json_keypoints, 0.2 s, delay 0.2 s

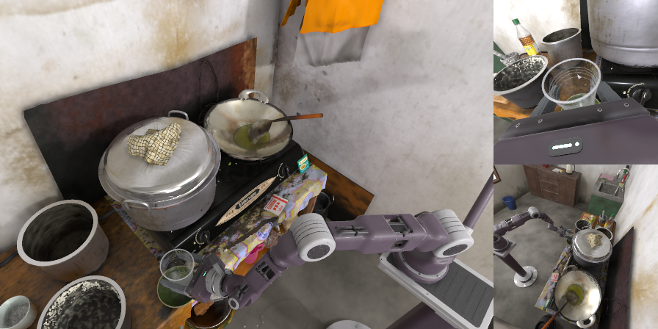R 579 454 159, 84 33 -42, 36 -93 0, 77. Camera 186 570 1021, 46 -48 -75, -70 -71 1
{"arm": {"points": [478.2, 414.3, 209.9, 561.8, 498.8, 158.9, 597.2, 408.8, 159.3]}}

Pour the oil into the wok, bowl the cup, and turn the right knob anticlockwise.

{"arm": {"points": [480.1, 419.9, 206.7, 563.0, 504.7, 155.8, 598.6, 416.8, 155.7]}}
